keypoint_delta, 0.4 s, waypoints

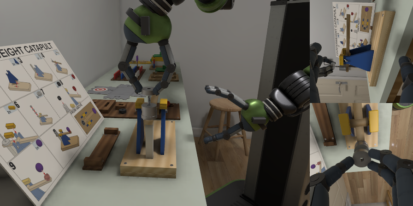R -13 116 467, 1 100 -1, 100 -1 -8, 22, tips 0 -21 145, 12 20 146, -12 17 146. L 152 231 595, -100 4 7, 4 100 0, 126, tips 0 75 145, 12 -74 147, -12 -74 147. Base. Camera 1069, 0 31 95, 100 0 0

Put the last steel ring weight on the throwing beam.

R500510500516499499486500501t500507498i500493498m500495499 L500500500 B500500500
